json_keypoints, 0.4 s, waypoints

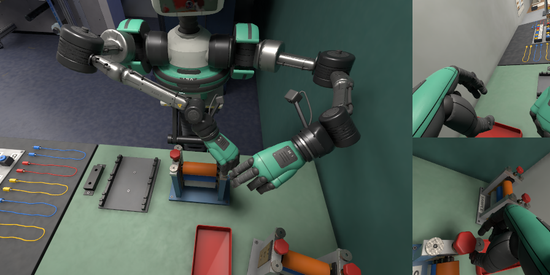R 404 146 254, 0 -1 -100, 52 86 -1, 16, tips 15 25 124, 15 69 126, 6 44 74, -10 40 66, -21 39 60. L 527 178 403, -5 -40 -91, -59 75 -30, 38, tips 15 -20 125, 24 -73 125, 6 -74 125, -10 -40 66, -22 -39 60. Base. Camera 775 98 849, -62 -3 -78, -6 100 1
{"right": {"points": [404.7, 147.4, 374.3, 395.0, 130.9, 254.4, 413.8, 162.1, 254.1], "thumb": [15.3, 24.9, 124.5], "index": [15.2, 68.9, 125.6], "middle": [6.5, 43.6, 74.4], "ring": [-9.8, 40.2, 66.1], "little": [-21.4, 39.0, 60.1]}, "left": {"points": [533.5, 226.9, 512.6, 509.7, 200.2, 394.4, 544.0, 156.5, 411.7], "thumb": [15.4, -20.0, 124.5], "index": [23.6, -72.8, 125.3], "middle": [6.3, -73.5, 124.8], "ring": [-9.8, -40.3, 65.7], "little": [-21.5, -39.4, 59.6]}, "base": [0.0, 0.0, 0.000]}

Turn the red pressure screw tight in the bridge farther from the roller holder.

{"right": {"points": [357.9, 144.7, 374.8, 349.4, 128.7, 254.9, 367.4, 158.5, 254.7], "thumb": [16.3, 26.9, 124.5], "index": [14.9, 68.0, 125.6], "middle": [6.6, 43.7, 74.2], "little": [-21.0, 38.8, 59.9]}, "left": {"points": [530.2, 229.4, 513.9, 506.7, 202.5, 395.7, 541.0, 158.7, 413.2], "thumb": [15.5, -20.0, 124.5], "index": [23.6, -73.4, 125.4], "ring": [-9.8, -40.4, 65.8], "little": [-21.4, -39.2, 59.6]}, "base": [0.1, -0.4, 0.000]}
